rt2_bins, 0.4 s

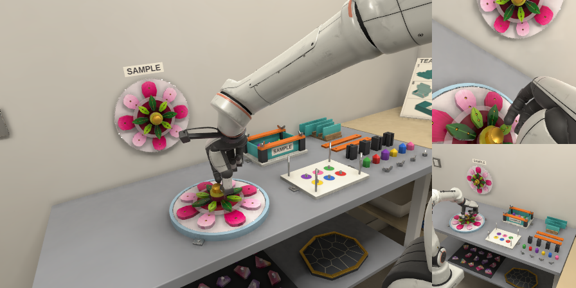R 547 99 54, -1 0 -100, 98 -18 -1, 20, tips 23 36 155, 24 94 156, 9 62 106, -14 58 94, -30 56 84. Base. Camera -64 338 426, 88 -34 -34, -39 -91 -11

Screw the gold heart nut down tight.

0 119 138 126 128 128 128 225 129 130 127 128 129 128 128 128 128 128 128 128 128 128 128 128 128 128
